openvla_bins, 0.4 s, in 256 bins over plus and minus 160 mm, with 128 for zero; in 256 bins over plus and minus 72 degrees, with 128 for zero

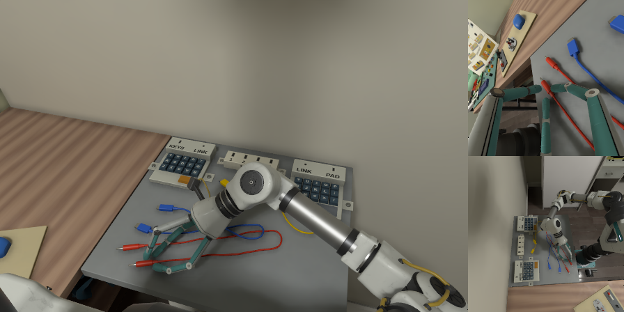R -175 223 729, -77 59 26, 60 49 64, 21, tips 0 -16 200, 15 9 200, -15 9 200. Base. Camera 673, -2 -75 -67

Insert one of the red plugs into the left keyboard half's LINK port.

128 132 132 128 128 128 30 128 128 128 128 128 128 128 128 128 128 128 128
